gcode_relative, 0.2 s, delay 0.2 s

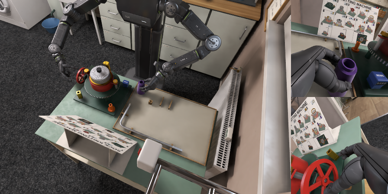R 531 -265 106, -9 95 -30, 95 0 -30, 78, tips 12 -6 104, 20 84 105, 6 85 105, -8 34 55, -18 33 50. L 414 172 79, 21 -79 -57, -97 -26 1, 39, tips 13 -11 105, 20 -62 105, 6 -64 105, -8 -34 52, -17 -33 48. Base. Camera 1046 425 981, -52 -18 -83, -39 92 4

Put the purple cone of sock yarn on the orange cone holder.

T2 G91 G1 X0.5 Y0.0 Z5.5 A0.0 B0.0 C0.0 S23.7
